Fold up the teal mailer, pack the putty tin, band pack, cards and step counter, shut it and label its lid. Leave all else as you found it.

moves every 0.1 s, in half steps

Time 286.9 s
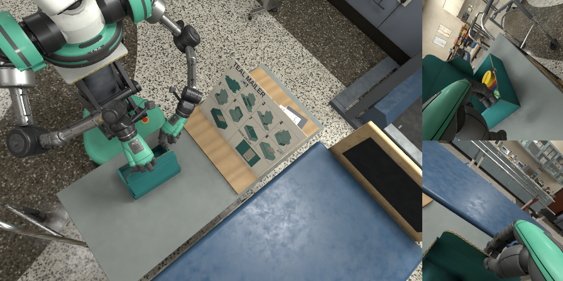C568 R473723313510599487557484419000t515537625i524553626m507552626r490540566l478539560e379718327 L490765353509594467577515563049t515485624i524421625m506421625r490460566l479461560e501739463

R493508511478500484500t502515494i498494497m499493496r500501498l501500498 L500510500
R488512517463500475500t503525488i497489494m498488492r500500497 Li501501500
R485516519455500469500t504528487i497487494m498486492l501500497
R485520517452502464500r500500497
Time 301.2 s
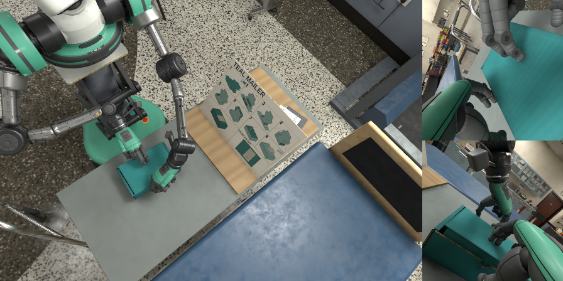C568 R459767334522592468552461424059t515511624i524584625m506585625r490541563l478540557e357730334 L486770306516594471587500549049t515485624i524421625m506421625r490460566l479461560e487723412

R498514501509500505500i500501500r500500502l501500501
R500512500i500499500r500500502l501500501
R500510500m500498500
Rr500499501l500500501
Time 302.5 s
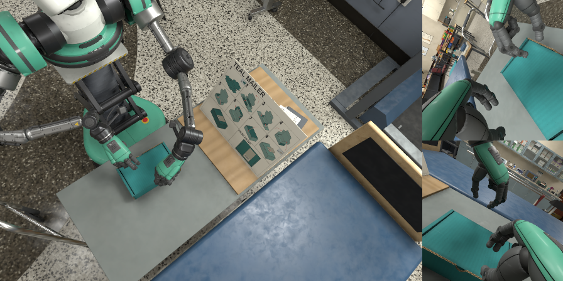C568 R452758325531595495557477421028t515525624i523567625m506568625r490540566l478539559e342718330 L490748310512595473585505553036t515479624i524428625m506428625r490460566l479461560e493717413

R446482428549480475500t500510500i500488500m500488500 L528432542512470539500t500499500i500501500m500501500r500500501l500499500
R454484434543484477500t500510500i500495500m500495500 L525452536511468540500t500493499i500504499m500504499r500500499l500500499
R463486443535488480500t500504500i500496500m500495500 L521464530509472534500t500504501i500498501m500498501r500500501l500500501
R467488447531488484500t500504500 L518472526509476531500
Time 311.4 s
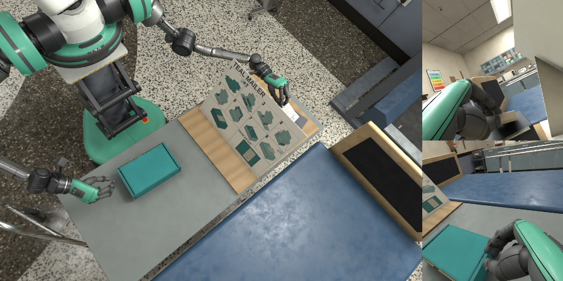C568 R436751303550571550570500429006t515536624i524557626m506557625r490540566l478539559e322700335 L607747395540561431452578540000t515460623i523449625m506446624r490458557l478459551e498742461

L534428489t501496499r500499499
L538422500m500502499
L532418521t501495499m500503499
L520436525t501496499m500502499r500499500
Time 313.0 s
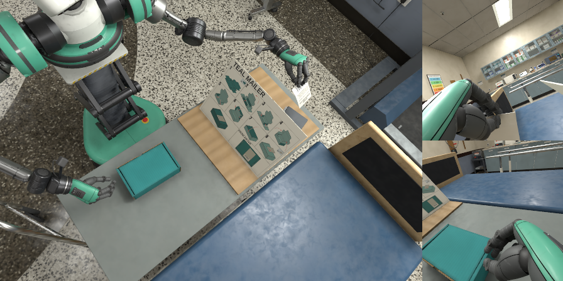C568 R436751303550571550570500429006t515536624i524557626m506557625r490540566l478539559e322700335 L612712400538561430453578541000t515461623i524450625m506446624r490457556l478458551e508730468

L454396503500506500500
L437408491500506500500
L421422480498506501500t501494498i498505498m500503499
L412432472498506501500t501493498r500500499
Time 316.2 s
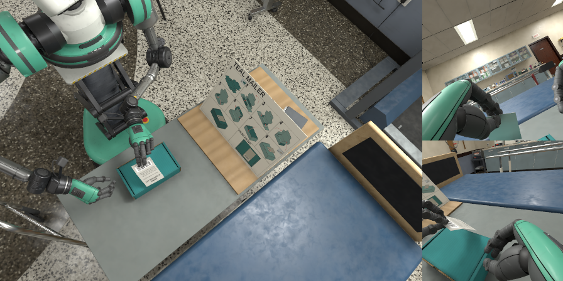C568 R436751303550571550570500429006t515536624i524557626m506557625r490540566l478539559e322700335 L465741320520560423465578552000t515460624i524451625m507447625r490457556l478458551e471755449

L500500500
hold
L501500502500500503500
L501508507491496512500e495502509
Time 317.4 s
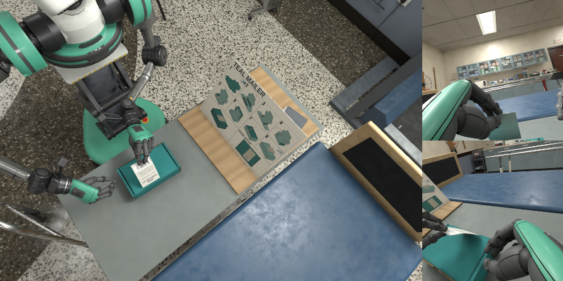C568 R436751303550571550570500429006t515536624i524557626m506557625r490540566l478539559e322700335 L464746323516553417445575537000t515460624i524451625m506447625r490457556l478458551e465757453

hold
L498504501
L496510505
L490518513
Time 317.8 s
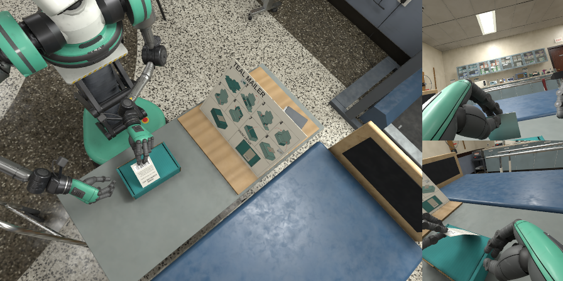C568 R436751303550571550570500429006t515536624i524557626m506557625r490540566l478539559e322700335 L463747323516553417445575537000t515460624i524451625m506447625r490457556l478458551e465758453

R503500500 L485524519
R513502500 L484526522
R524506502 L486528521
R531508501 L488530517
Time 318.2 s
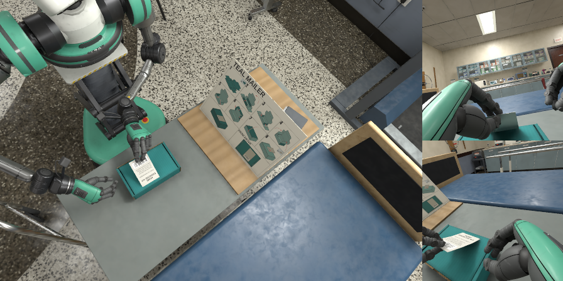C568 R438752303550571550570500429006t515536624i524557626m506557625r490540566l478539559e324702334 L460752327516553417445575537000t515460624i524451625m506447625r490457556l478458551e463758458

R533508500 L491534515
R531508501 L493532511
R530508502 L496530508
R531508501 L496528505
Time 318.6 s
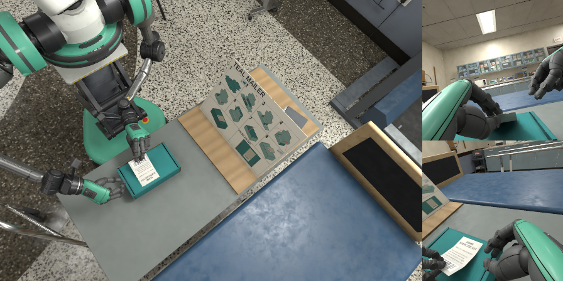C568 R445754303550571550570500429006t515536624i524557626m506557625r490540566l478539559e329706332 L459759330516553417445575537000t515460624i524451625m506447625r490457556l478458551e462759461

R530508502 L498524504
R518504501 L498514501
hold
hold
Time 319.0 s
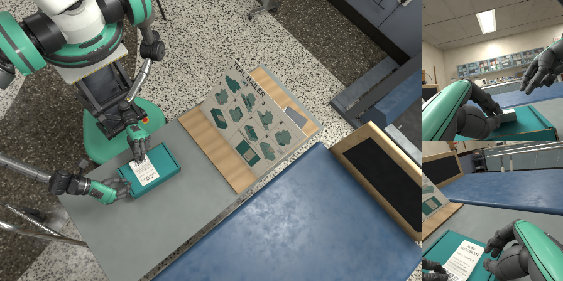C568 R449755303550571550570500429006t515536624i524557626m506557625r490540566l478539559e332708331 L459762330516553417445575537000t515460624i524451625m506447625r490457556l478458551e462759461

hold
hold
R537506522
R570514542
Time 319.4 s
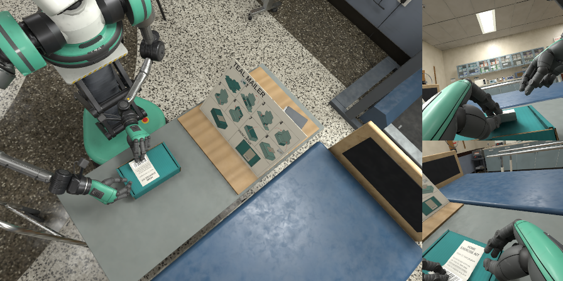C568 R452756305550571550570500429006t515536624i524557626m506557625r490540566l478539559e333709330 L458762330516553417445575537000t515460624i524451625m506447625r490457556l478458551e462759461

R585526550
R574536543
R544540527
R513536510
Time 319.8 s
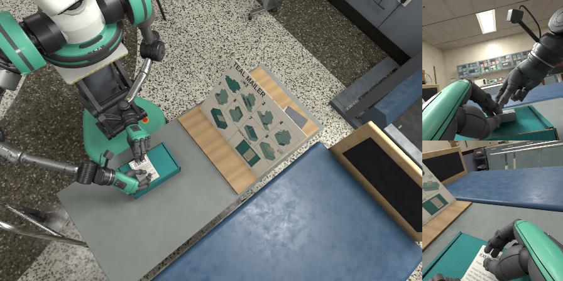C568 R467763313550571550570500429006t515536624i524557626m506557625r490540566l478539559e344716328 L459762330516553417445575537000t515460624i524451625m506447625r490457556l478458551e462759461

R498522501 Li497507497m500503499
hold
hold
Rm500501501
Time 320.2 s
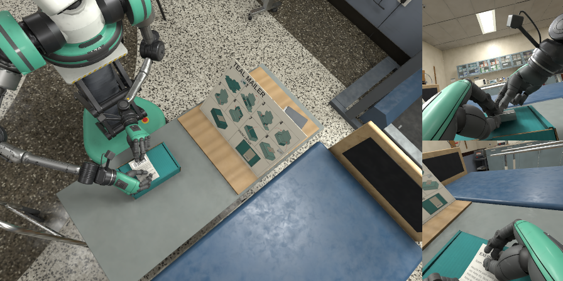C568 R467764313551570549570499429006t515536624i524557626m506557624r490540566l478539559e345717329 L458762330516553417445575537000t515460624i523451625m506447625r490457556l478458551e462759461

Lt502493498i499505498m500502499
R497512502 Lt501498499i500502499m500501499
Rm499502502 Lt500501500i500499500m500499500
Lt500501500m500498500
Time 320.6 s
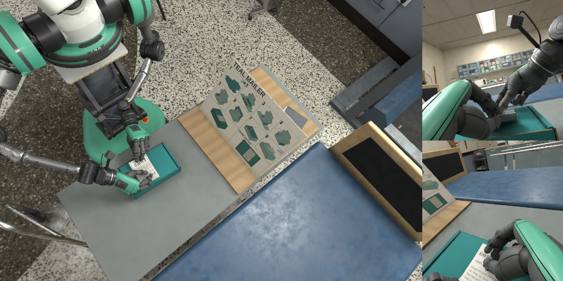C568 R467764313551570549570499428006t515536624i524557626m507556624r490540566l478539559e345717329 L458762330516553417445575537000t515461624i524451625m506446625r490457556l478458551e462759461

Lt500502500i500498500m500498500
Rm500503502 Lt500503500i500497500m500497500
Lt500507500i500491500m500494500r500501501l500501501
Lt500511500i500487501m500491500r500501502l500500503
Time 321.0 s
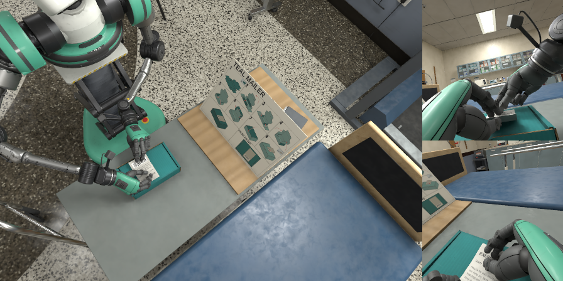C568 R467764313551570549570499428006t515536624i524557626m506556625r490540566l478539559e345717329 L459762330516553417445575537005t515465624i523447625m506443625r490457556l478458551e462759461

Rm500504502 Lt500512500r500502506l500501504
L500500500t501510500i500494500r500501504l501503504
Lt502507500r500503504l501502505
Rm499504503 Lr500502503
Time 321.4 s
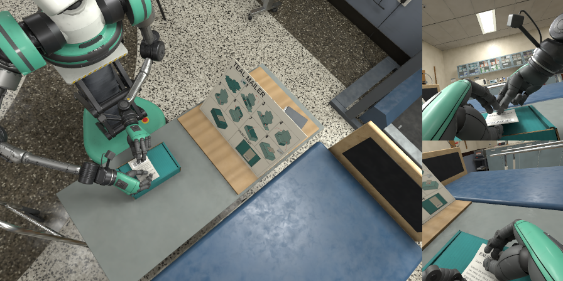C568 R467764313551570549570499429006t515536624i524557626m506556624r490540566l478539559e345717329 L459762330516553417445575537024t514475624i523436625m506435625r490460561l479461556e462759461

Rm499505503 Lt502503501r500501503
Lt501501501l500500502
Rm500505503 Lt501500501
R497512500 Lt500499500r500499501
Lt500498500r500499501
L502502496r500499501
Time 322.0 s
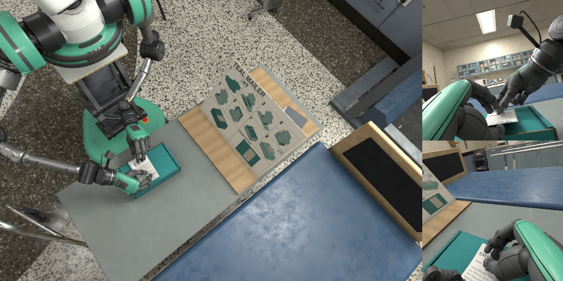C568 R467764313551570549570499429006t515536624i524557626m506557625r490540566l478539559e345717329 L458762331516553417445575537025t516476624i523436625m506435625r490460565l478461560e462759462

Lt499496500r500500501
Lt499496500
Rm500506503
hold
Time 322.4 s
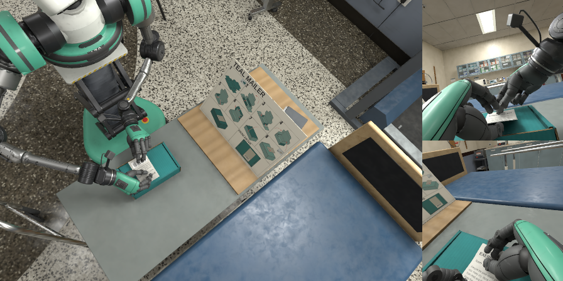C568 R467764313551570549570499429006t515536624i524557626m506557625r490540566l478539559e345717329 L459762330516553417445575537021t515472624i523436625m506435625r490460566l478461560e462759461

Lt500499500
hold
R498510501 L496500505
R498508501 L488500517
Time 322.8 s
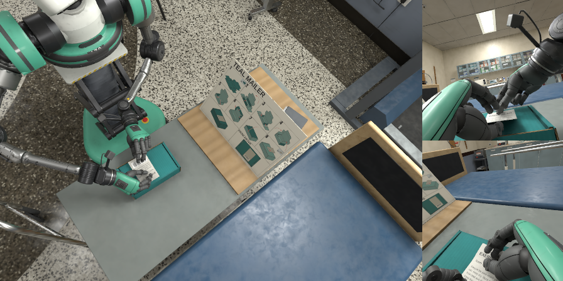C568 R467764313551570549570499429006t515536624i524557626m506557625r490540566l478539559e345717329 L458762331516553417445575537020t515471624i523436625m506435625r490460566l478461560e462759462

Rm500507503 L482500526e502500522
L481498530
L475500537
L465500550
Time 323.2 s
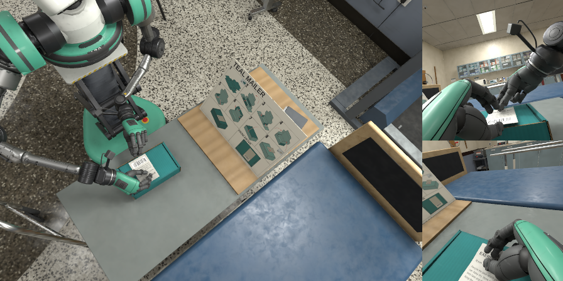C568 R467764313551571549570499429006t515536624i524557626m506557625r490540566l478539559e345717329 L454762337516553417445575537020t515471624i523436625m506435625r490460566l478461560e461759467

L470500546
L486500524
hold
Rm500506503
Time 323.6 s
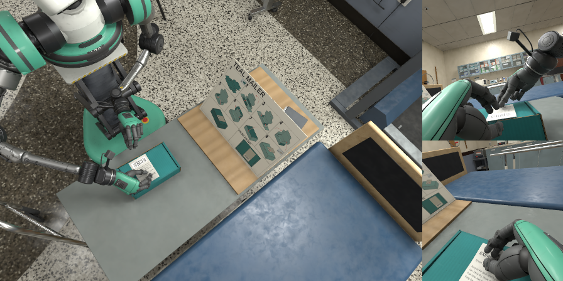C568 R467764313551571549570499429006t515536624i524557626m506558625r490540566l478539559e345717329 L450762344516553417445575537020t515471624i523436625m506435625r490460566l478461560e460759472

hold
L519490511
L551470536
R498500504 L578460551
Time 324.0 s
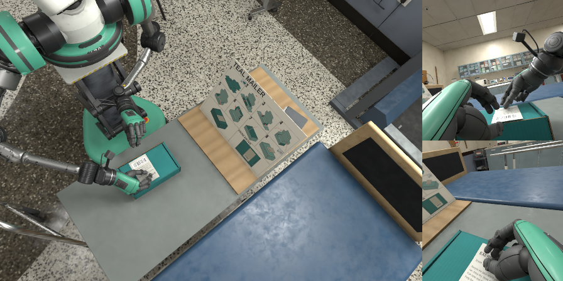C568 R467764313551571549570499429006t515536624i524557626m506558625r490540566l478539559e345717329 L454759347516553417445575537020t515471624i523436625m506435625r490460566l478461560e463757476

R499484508 L592460553e567470560
R495480519e488484497 L597466543e571462552
R485486527m500498499 L602474537e567458547
R481502528m500495498 L604480533e563454542
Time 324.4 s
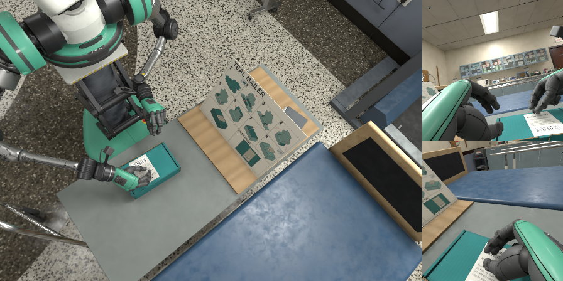C568 R466761317551571549570500428009t515536624i524557626m506563628r490540566l478539559e342715328 L475752357515553417445575537020t515471624i523436625m506435625r490460566l478461560e478750488

R488522520m500495498 L606482532e562450540
R497524510m500497498 L582484524e545458531
L540494512e519478515
R497498502
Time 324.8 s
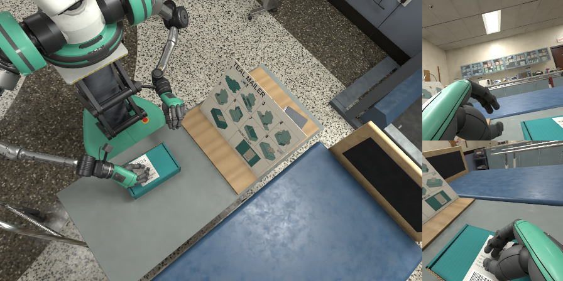C568 R464764319551571549570500429006t515536624i524557626m506557625r490540566l478539559e341716329 L491749362515553416445575537020t515471624i523436625m506435625r490460566l478461560e487741495

R492482506 L499500498500498500500
R487476513
R484484522
R486506524
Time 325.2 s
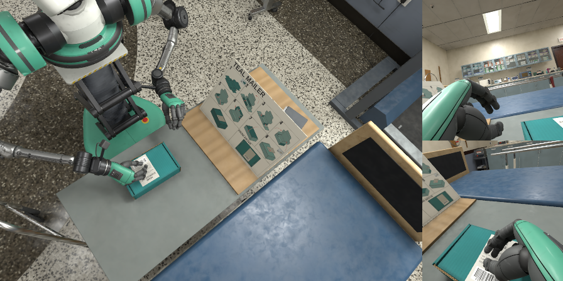C568 R462761322550571549570500429007t515536624i524557626m506558625r490540566l478539559e338714330 L491749362516553417445575537020t515471624i523436625m506435625r490460566l478461560e487742495

R491522517
R496526508
R500514503
R497496502
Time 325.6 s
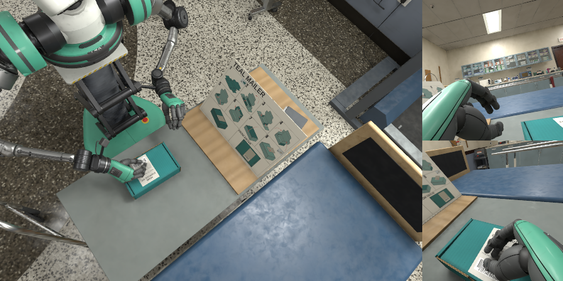C568 R461765324551571549570500429006t515536624i524557626m506557625r490540566l478539559e337715331 L491749362516553417445575537020t515471624i523436625m506435625r490460566l478461560e487742495

R492480506m500500501
R488474514
R481484528
R481506530
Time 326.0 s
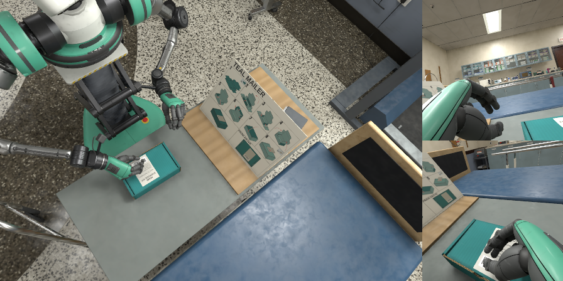C568 R458761328550571549570500429006t515536624i524557626m506557625r490540566l478539559e334712331 L491749362516553417445575537020t515471624i523436625m506435625r490460566l478461560e487742495

R490524520
R496526508
R500514503
R500504500
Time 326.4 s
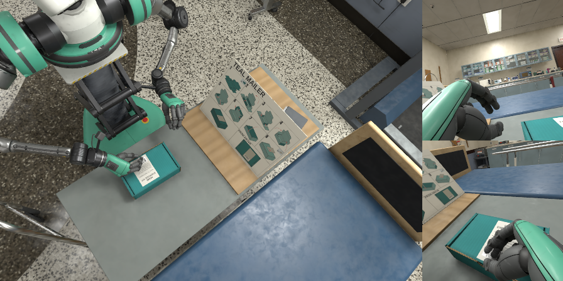C568 R457765330551571549570500429006t515536624i524557626m506557625r490540566l478539559e333714332 L491749362516553417445575537020t515471624i523436625m506435625r490460566l478461560e487742495

hold
Rm500501500
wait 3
Rm500501501
L498500501
hold
hold
Rm499501501
hold
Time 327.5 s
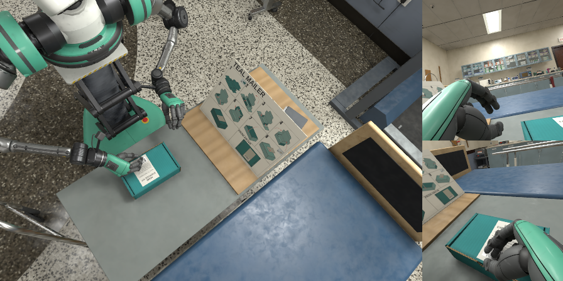C568 R457765330551571549570500429006t515536624i524557626m506557625r490540566l478539559e333714332 L491749362516553417445575537020t515471624i523436625m506435625r490460566l478461560e487742495

R497496500t500498500i500503500m499504502
R490460490t500492500i500509500m499511501
R484426482498500501500t500487500i500514500m500516500 L500498500
R487440487t500484500i500515500m501516499
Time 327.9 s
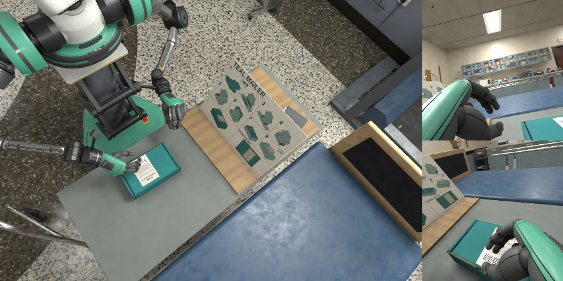C568 R454755328550571549570499428027t515527625i524568626m505570626r490540566l478539559e330709332 L491749362516553417445575537020t515471624i523436625m506435625r490460566l478461560e487742495

Ri500511500m501509499
hold
hold
hold
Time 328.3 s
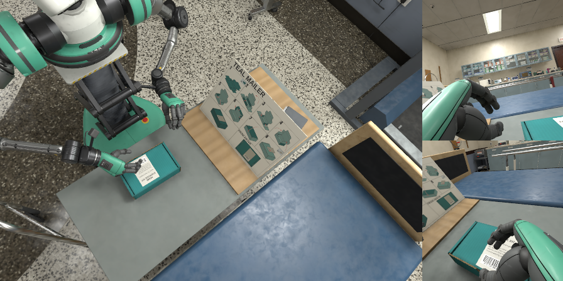C568 R454754328550571549570500429043t515518624i524576626m506576625r490540566l478539559e329708332 L491749362516553417445575537020t515471624i523436625m506435625r490460566l478461560e487742495

hold
R500498500
Re499514506
Re498530514
Re498538517
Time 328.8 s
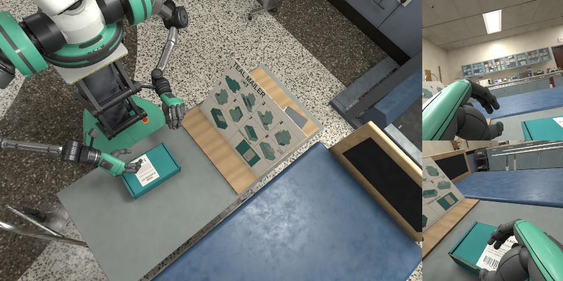C568 R454754328550571549570500429043t515518624i524576626m506576625r490540566l478539559e329711333 L491749362516553417445575537020t515471624i523436625m506435625r490460566l478461560e487741495

Re499540518
Re500544523
Re502548526
Re505552529
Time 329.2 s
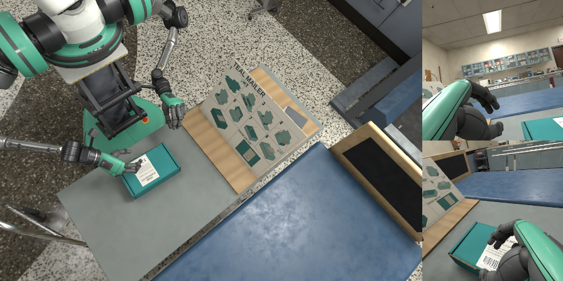C568 R454754328550571549570500429043t515518624i524576626m506576625r490540566l478539559e329720338 L491749362516553417445575537020t515471624i523436625m506435625r490460566l478461560e487741495

Re509556534
R500498500e511544530
Re505524516
hold
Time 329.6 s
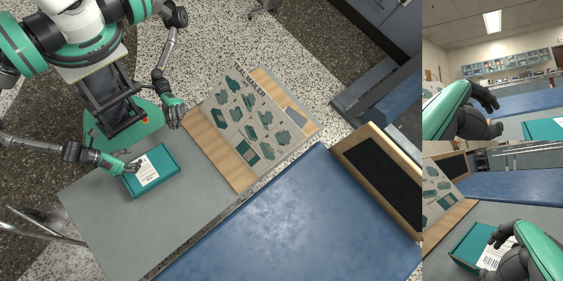C568 R454754328550571549570500429043t515518624i524576626m506576625r490540566l478539559e331729343 L491749362516553417445575537020t515471624i523436625m506435625r490460566l478461560e487741495

hold
hold
R468488469495500506500
R435476439489500511500 L502498499
